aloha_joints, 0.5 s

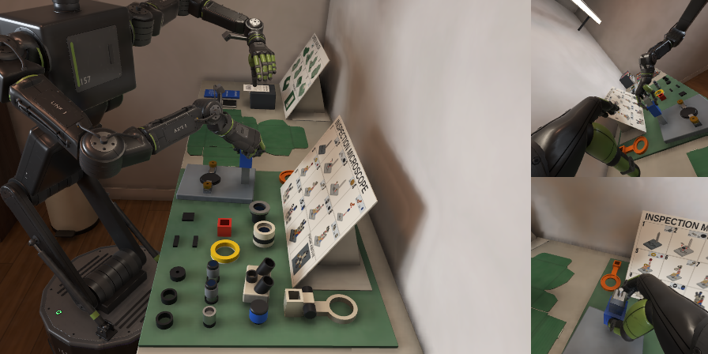R joints 62 4 -79 85 45 -54 66, 454 201 144, -21 42 -88, 90 43 -2, 31, tips 15 23 124, 24 69 125, 7 69 125, -10 43 56, -22 42 51. L joints 74 107 -87 101 163 -55 -90, 358 430 275, 32 -38 -87, -55 67 -50, 96, tips 15 12 123, 21 -106 124, 4 -106 125, -13 -107 122, -28 -104 102. Torso joints 439. Base. Camera 998 -788 778, -37 76 -54, 88 47 6
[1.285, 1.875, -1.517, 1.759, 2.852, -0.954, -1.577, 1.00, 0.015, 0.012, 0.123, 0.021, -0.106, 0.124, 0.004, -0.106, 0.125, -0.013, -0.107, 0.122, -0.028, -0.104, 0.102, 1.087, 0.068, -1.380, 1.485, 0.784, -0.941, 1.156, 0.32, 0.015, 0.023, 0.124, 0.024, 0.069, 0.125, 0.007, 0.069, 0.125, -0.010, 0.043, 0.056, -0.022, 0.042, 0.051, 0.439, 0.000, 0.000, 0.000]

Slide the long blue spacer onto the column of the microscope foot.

[1.285, 1.876, -1.517, 1.760, 2.852, -0.954, -1.578, 1.00, 0.015, 0.012, 0.123, 0.021, -0.106, 0.124, 0.004, -0.106, 0.125, -0.013, -0.107, 0.122, -0.028, -0.104, 0.102, 1.003, 0.054, -1.412, 1.403, 0.719, -0.847, 1.130, 0.17, 0.018, 0.050, 0.116, 0.022, 0.056, 0.121, 0.006, 0.056, 0.120, -0.011, 0.043, 0.056, -0.022, 0.042, 0.051, 0.439, 0.000, 0.000, 0.000]
